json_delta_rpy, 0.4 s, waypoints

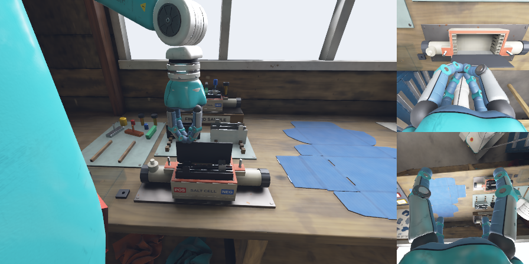R 418 29 480, 0 0 -100, 0 100 0, 126, tips 0 -73 123, 72 0 123, 0 72 123, -72 0 123. L 304 338 143, 0 -1 -100, 100 8 0, 0, tips 0 6 123, 6 0 122, 0 -7 122, -7 0 123. Base. Head 53 28. Camera 132 72 323, 54 70 -47, 79 -61 0

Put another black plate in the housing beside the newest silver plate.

{"right": {"position": {"x": 0.5, "y": 0.5, "z": 0.0}, "middle": {"middle_x": 0.0, "middle_y": -0.1, "middle_z": 0.0}}, "left": {"position": {"x": -0.2, "y": -1.0, "z": -3.8}, "rotation": {"roll": -0.1, "pitch": 0.0, "yaw": 0.0}, "thumb": {"thumb_x": 0.0, "thumb_y": -24.9, "thumb_z": -19.9}, "index": {"index_x": -33.0, "index_y": 0.0, "index_z": -31.0}, "middle": {"middle_x": 0.0, "middle_y": 32.9, "middle_z": -30.0}, "ring": {"ring_x": 34.4, "ring_y": 0.0, "ring_z": -32.5}}, "base": {"forward": -0.1, "left": 0.1, "turn_left": 0.0}}
